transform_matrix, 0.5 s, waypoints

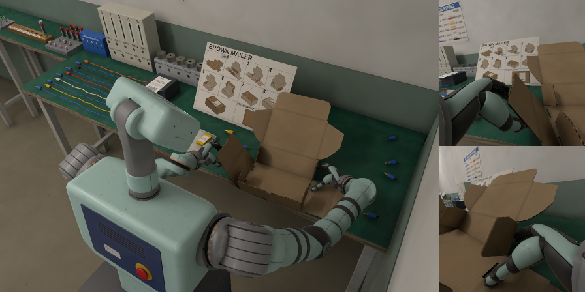R 610 -217 16, -15 74 -66, 93 34 17, 81, tips 20 -10 103, 18 86 105, 3 89 105. L 469 89 93, 49 -50 -71, -83 -52 -21, 46, tips 13 -10 105, 18 -69 105, 3 -68 106. Base. Camera -280 -434 1037, 59 42 -70, 53 -84 -5
right matrix: -0.349 0.926 -0.146 0.610 0.584 0.337 0.739 -0.217 0.733 0.173 -0.658 0.016; gripper: 0.081; thumb: 0.020 -0.010 0.103; index: 0.018 0.086 0.105; middle: 0.003 0.089 0.105
left matrix: 0.268 -0.827 0.494 0.469 -0.692 -0.522 -0.499 0.089 0.671 -0.208 -0.712 0.093; gripper: 0.046; thumb: 0.013 -0.010 0.105; index: 0.018 -0.069 0.105; middle: 0.003 -0.068 0.106
base: 0.000 0.000 0.000

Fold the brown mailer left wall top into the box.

right matrix: -0.365 0.922 -0.133 0.609 0.584 0.337 0.739 -0.217 0.725 0.192 -0.661 0.009; thumb: 0.003 -0.009 0.101; index: 0.018 0.088 0.105; middle: 0.003 0.088 0.105
left matrix: 0.167 -0.923 0.345 0.470 -0.818 -0.325 -0.474 0.059 0.550 -0.204 -0.810 0.088; gripper: 0.048; thumb: 0.013 -0.008 0.105; index: 0.018 -0.070 0.105; middle: 0.004 -0.070 0.106
